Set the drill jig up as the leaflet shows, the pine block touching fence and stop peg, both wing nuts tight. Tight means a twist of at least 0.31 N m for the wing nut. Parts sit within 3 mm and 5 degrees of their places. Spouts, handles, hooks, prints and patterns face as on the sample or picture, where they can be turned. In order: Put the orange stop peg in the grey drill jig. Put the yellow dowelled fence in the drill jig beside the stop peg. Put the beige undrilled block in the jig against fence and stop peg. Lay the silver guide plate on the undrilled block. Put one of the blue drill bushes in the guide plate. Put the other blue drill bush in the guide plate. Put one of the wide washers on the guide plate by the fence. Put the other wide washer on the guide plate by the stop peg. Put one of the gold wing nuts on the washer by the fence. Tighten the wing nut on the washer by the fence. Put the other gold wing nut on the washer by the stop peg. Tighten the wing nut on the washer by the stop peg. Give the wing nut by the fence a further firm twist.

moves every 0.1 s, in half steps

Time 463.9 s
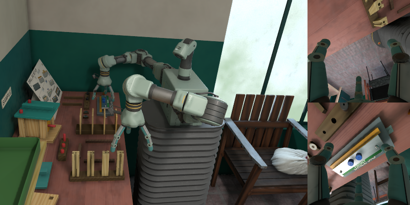C526 R445717701500600500588500548138t500422648i565537649m433539648e501657743 L497663493500600500483500599142t500582647i571459647m429459647e565613476

hold
Ri502501499
hold
Rt500505500i497498500m503499500
R500494498500504500500t500514500i490494500m510495500
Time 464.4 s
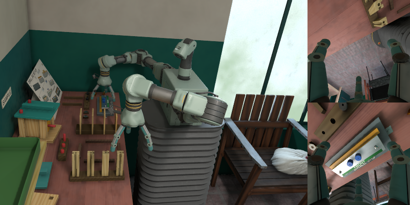C526 R445717701500600500588500548142t500419646i570540647m430540647e501657744 L497663493500600500483500599142t500582647i571459647m429459647e565613476

R498490496500508500500i490494500m510494500
R494486490500510500500t500510500i490495500m509495500
R490486486500512500500t500506500i490495499m509495499
R486486478500512500500t500505500i490495499m509495499
R482488472500512500500t500505500i490494500m509495500
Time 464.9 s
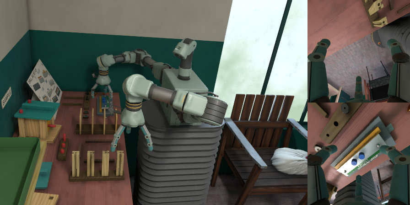C526 R443715699500600500591500541114t500434647i555532647m444533647e498656742 L497663493500600500483500599142t500582647i571459647m429459647e565613476

R476492466500510500500t500505500i489493500m510494500
R472494462500510500500t500507500i489493500m511494500
R470496460500512502500t500508500i489494500m510494500
R470498460500512502500t500509500i489494495m510494497e456492468
R470502458500512500500t500508500i490494491m510494493e456492466
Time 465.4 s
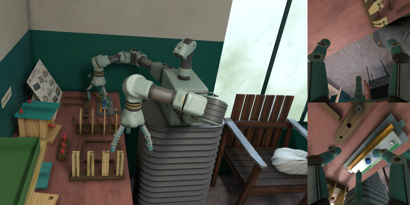C526 R436714690500600500595500532081t500446647i538522646m460523646e489655736 L497663493500600500483500599142t500582647i571459647m429459647e565613476

R470504458500512500500t500508500i489493487m510494490
R470510458500510500500t500510498i490494491m511494489
R470510460500510502500t500512493i495497495m510494493
R470514460500512500500t500512490i497499498m503498496
R472518462500512500500t500512488i497499499m502499498
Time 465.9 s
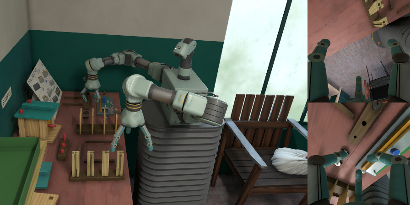C526 R428717680500600500597500523048t500462641i526514633m475515634e480655728 L497663493500600500483500599142t500582647i571459647m429459647e565613476

R474522464500512500500t500511492m502499499
R476526466500510502500t500505500i497498498m504497498
R480528472500510502500t500494505i499499500m502499500
R482530478500512502500t500497501
R488530484500512500500t500502496
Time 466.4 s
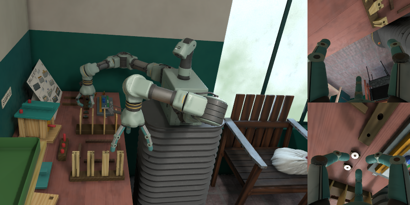C526 R422723672500600500599500514042t500466637i523513632m477513632e473658721 L497663493500600500483500599142t500582647i571459647m429459647e565613476

R492528488500512500500
R496526494500512500500t500504497
R498522496500510502500t500503499
R500516498500510502500t500502500
R502512500500510500500
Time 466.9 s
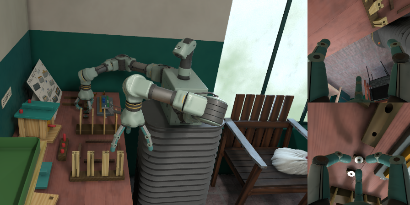C526 R421730670500600500600500505038t500473632i523513633m477513633e471661718 L497663493500600500483500599142t500582647i571459647m429459647e565613476

R502506500500508500500
hold
hold
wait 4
R502502500t500505500i496498500m504497500
R502506500
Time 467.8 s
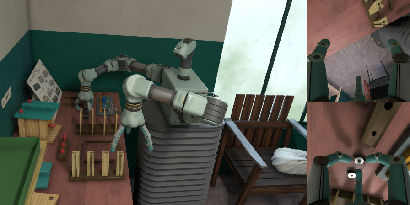C526 R421731670500600500600500501037t500473633i523513633m477513633e471662718 L497663493500600500483500599142t500582647i571459647m429459647e565613476

R502508500i496498500m504497500
R502506500t500503500i496497500m505498500
Rt500503500i496497500m505498500
Rt500503500i496497500m505498500
Rt500503500i495498500m504497500
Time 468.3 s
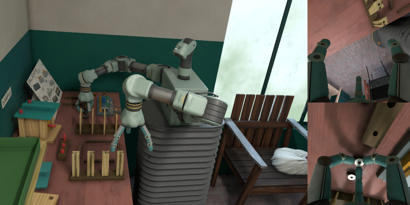C526 R421733670500600500600500501023t500480633i517509633m484510633e471662718 L497663493500600500483500599142t500582647i571459647m429459647e565613476

Rt500504500i495498500m504497500
Rt500504500i495498500m504497500
Rt500504500i499500500m501500500
R502500502t500501498i497498497m503499497
Rt500503497i495497496m506497496
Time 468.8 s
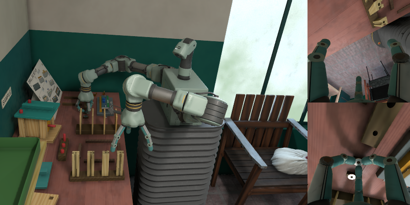C526 R421732670500600500600500501017t500483633i514508633m486508633e471662718 L497663493500600500483500599142t500582647i571459647m429459647e565613476

R502498502t500502497
R502492502
R502486500m505497497
R502478502
R510464516
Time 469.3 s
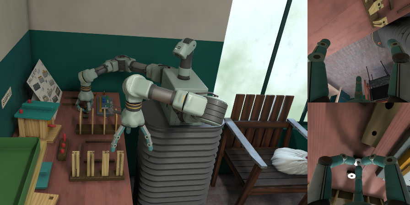C526 R421731670500600500600500501017t500482632i514508633m486507633e471662718 L497663493500600500483500599142t500582647i571459647m429459647e565613476

R520454534
R534450562
R548454586
R557462602
R559470608
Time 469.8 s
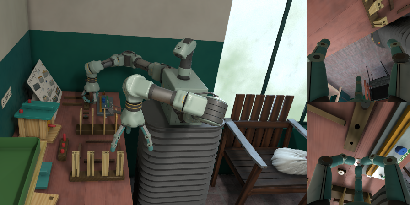C526 R429721685500600500600500501017t500482632i514508633m486507633e483657731 L497663493500600500483500599142t500582647i571459647m429459647e565613476

R559478608
R559484608
R555492600
R550502588
R538510564
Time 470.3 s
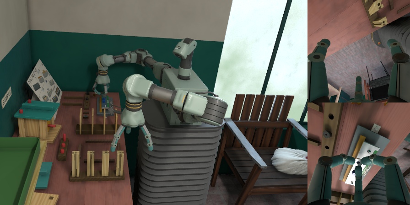C526 R442718709500600500600500501017t500482632i514508633m486507633e503657745 L497663493500600500483500599142t500582647i571459647m429459647e565613476

R526516542
R512512520
hold
hold
hold
hold
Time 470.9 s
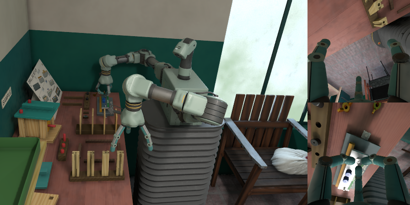C526 R445721715500600500600500501017t500482632i514508633m486507633e508657747 L497663493500600500483500599142t500582647i571459647m429459647e565613476

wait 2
R502500500
R502504500
R502508500
R502508500m506497496
R502508500
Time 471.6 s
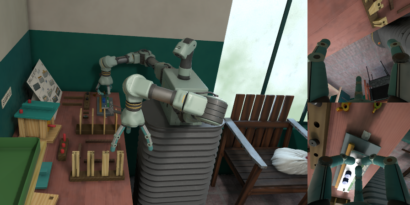C526 R445722715500600500600500501017t500482632i514508633m486507633e508658747 L497663493500600500483500599142t500582647i571459647m429459647e565613476

R502506500
R502506500
R502504500
R502504500
hold
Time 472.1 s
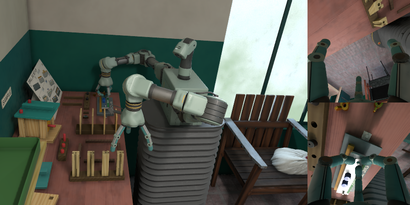C526 R445724715500600500600500501017t500482632i514507633m486507633e508658747 L497663493500600500483500599142t500582647i571459647m429459647e565613476

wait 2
R502496500t500502499i497499498m504498497
Rt500501500i499500500m501500500
R502494500t500499500i501501500m499501500
R502492500t500497500i503501500m497501500
R502484500t500495500i504502500m496502500
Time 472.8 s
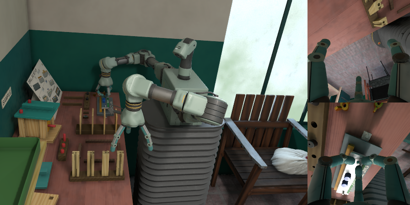C526 R445724715500600500600500501018t500481633i514508633m486508633e508658747 L497663493500600500483500599142t500582647i571459647m429459647e565613476

R502478496t500491500i509505500m490506500
R494470478500498500500t500493500i508505500m492505500
R486468454500496500500t500496500
R472474424500494500500e440486470 Le496498502
R465486400500494500500
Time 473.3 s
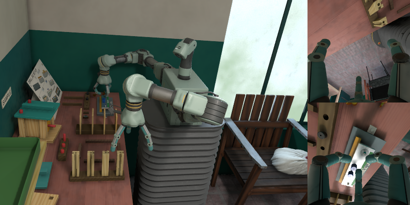C526 R442718707500600500600500503038t500473633i523513633m477513633e502657744 L497663494500600500483500599142t500582647i571459647m429459647e565613476

R459494386500494500500
R459502382498494500500
R459510382498494500500
R459514384500494500500
R461520384500494502500
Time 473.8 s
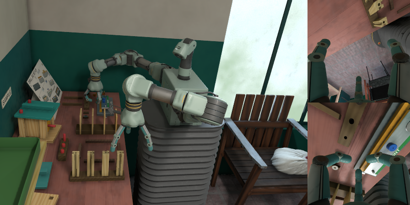C526 R433719683500600500600500508038t500473633i524513633m477513633e481656730 L497663493500600500483500599142t500582647i571459647m429459647e565613476

R461526388500494502500
R465532398498494502500
R468536414498494500500
R480538440500494500500
R488534466500494502500
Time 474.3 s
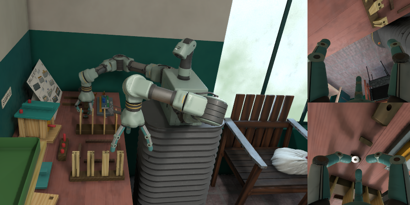C526 R424728657501600500599499513038t500473633i524513633m477513633e467660712 L497663493500600500483500599142t500582647i571459647m429459647e565613476

R496520488
R500506498
hold
hold
hold
hold
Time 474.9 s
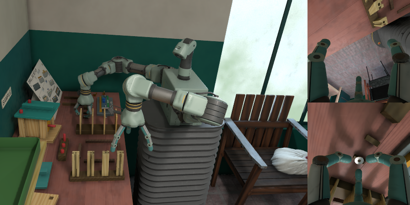C526 R423731655500600500599500515038t500473633i524513633m477513633e466662711 L497663493500600500483500599142t500582647i571459647m429459647e565613476

hold
R502504502t500506500i495498500m505497500
R502508502
R500510500t500506500i495497500m505497500
R500506500i495497500m505497500
Rt500503500i495497500m505497500
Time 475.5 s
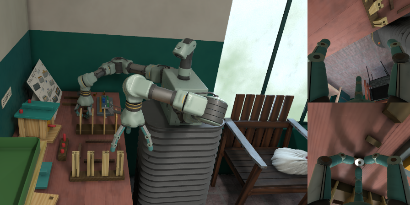C526 R423732655500600500599500515026t500479633i518511633m482510633e466663710 L497663493500600500483500599142t500582647i571459647m429459647e565613476

Ri495497500m505497500
Rt500504500i495497500m505497500
Rt500504500i495497500m505497500
Rt500504500i499500499m501500499
Rt500500499i498500499m502500499
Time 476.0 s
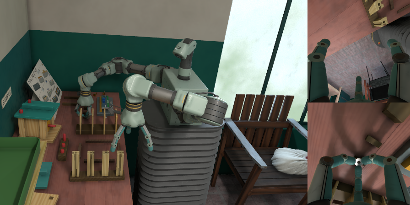C526 R423732655500600500599500515016t500484633i514508634m486507634e466663710 L497663493500600500483500599142t500582647i571459647m429459647e565613476

Rt500502498i495498496m505498496
Rt500502498i493496496m507496496
R502496502t500503498m507497496
R502492502
R502486502
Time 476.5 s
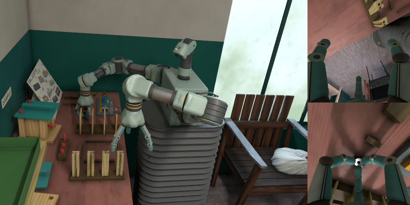C526 R423732655500600500599500515016t500483633i514507633m486506633e466663710 L497663493500600500483500599142t500582647i571459647m429459647e565613476

R504478502
R514466510e506474512
R528456522
R550452542
R570454560500500498500
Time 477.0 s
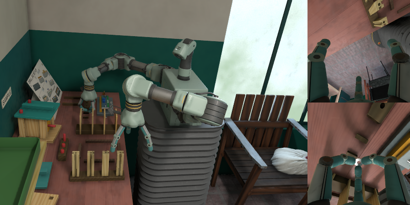C526 R429724660499600500599501515016t500483633i514507633m486506633e469658716 L497663493500600500483500599142t500582647i571459647m429459647e565613476

R582462572
R586472574
R582484568
R572492558
R554502544
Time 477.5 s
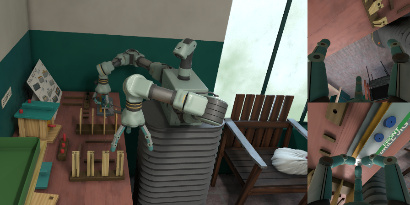C526 R446719675500600500599500515016t500483633i514507633m486506633e486655733 L497663493500600500483500599142t500582647i571459647m429459647e565613476

R536508530
R518508514
hold
R502498500
hold
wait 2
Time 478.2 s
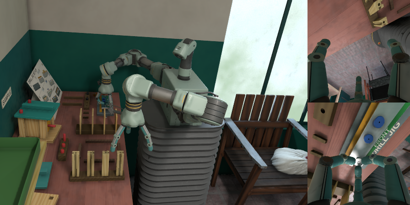C526 R450720679500600500599500515016t500483633i514507633m486506633e490656737 L497663493500600500483500599142t500582647i571459647m429459647e565613476

hold
R502500500
R500506500
R500510500
R502508502
R502506502
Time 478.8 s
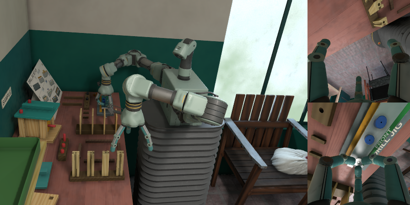C526 R450722679500600500599500515016t500483633i514507633m486506633e490657737 L497663493500600500483500599142t500582647i571459647m429459647e565613476

R502506502
R502506500
R502506500
R502504500
R502502500
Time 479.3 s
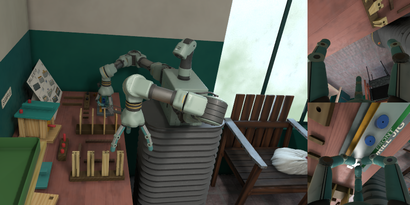C526 R450724679500600500599500515016t500483633i514507633m486506633e490657737 L497663493500600500483500599142t500582647i571459647m429459647e565613476

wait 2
Rt500502498i496497497m504499498
R502496500t500501500i499499500m501500500
R502494500t500499500i501501500m499501500
R502492500t500497500i502502500m498501500
R502486502t500496500i504502500m496502500
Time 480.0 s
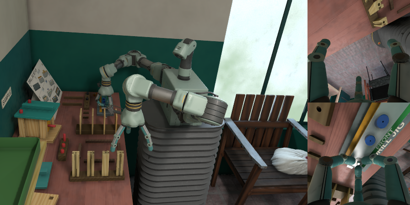C526 R450724679500600500599500515018t500482633i515508633m486507633e490657736 L497663493500600500483500599142t500582647i571459647m429459647e565613476

R502480502t500492500i508505500m492505500
R502478502t500494500i506504500
R502480500i504503499
R502486500m498502499
hold
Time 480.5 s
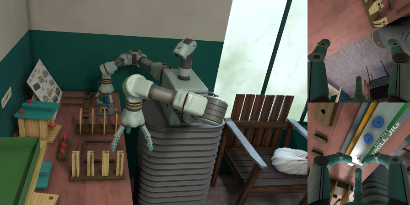C526 R450720679500600500599500515034t500475633i522512633m478512633e490656737 L497663493500600500483500599142t500582647i571459647m429459647e565613476

hold
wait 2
Rt500498502i502501502m499501502
Rt500486510i512507510m488507510
Rt500469515i530518516m470518516
Rt500457512i540524512m460524512
